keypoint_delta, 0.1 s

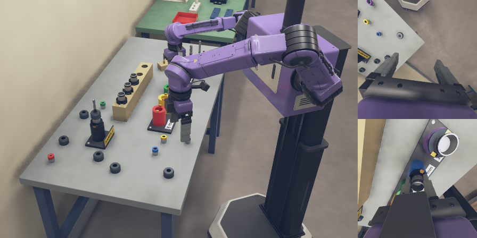R -6 1008 1746, 0 100 0, 89 0 45, 32. L 13 804 1033, 0 100 0, 33 0 -94, 94. Base. Camera 1125, 1 60 80, 100 -1 0

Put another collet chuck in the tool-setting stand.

R501500499484500494512501508 L500500500 B500500500
